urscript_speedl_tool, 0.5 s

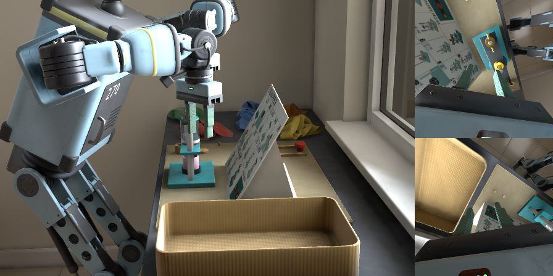R -28 391 1405, 0 100 1, -70 0 72, 47. L -30 375 1743, 0 100 0, -81 0 59, 47. Base. Camera 654, -1 28 96, 100 3 0

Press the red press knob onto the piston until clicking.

speedl(in_tool([0.000, 0.000, 0.000, 0.00, 0.00, 0.00]), a=5) # right
rq_move(147) # right
speedl(in_tool([-0.233, -0.013, -0.067, -0.01, -0.01, -0.18]), a=5) # left
rq_move(147) # left
set_base([0.000, 0.000, 0.000])
